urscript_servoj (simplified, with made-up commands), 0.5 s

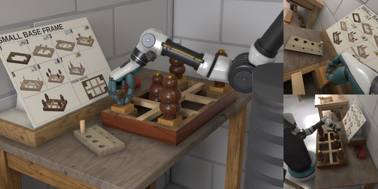R joints 24 13 88 25 -76 -20, 558 -279 85, 0 0 -100, 94 34 0, 8, tips 15 34 124, 24 57 126, 7 58 125, -10 40 63, -21 40 57. Torso joints 404. Base. Camera 179 951 566, 23 -91 -34, -97 -24 -1
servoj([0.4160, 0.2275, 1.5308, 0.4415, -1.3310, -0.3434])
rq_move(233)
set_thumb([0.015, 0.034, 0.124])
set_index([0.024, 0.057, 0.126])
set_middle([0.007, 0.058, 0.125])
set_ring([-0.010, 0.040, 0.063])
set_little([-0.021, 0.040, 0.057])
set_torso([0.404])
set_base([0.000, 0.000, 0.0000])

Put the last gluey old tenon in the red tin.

servoj([0.4417, 0.2605, 1.5033, 0.5526, -1.3624, -0.4788])
rq_move(255)
set_thumb([0.016, 0.046, 0.121])
set_index([0.023, 0.051, 0.124])
set_middle([0.006, 0.053, 0.123])
set_ring([-0.010, 0.040, 0.058])
set_little([-0.021, 0.040, 0.053])
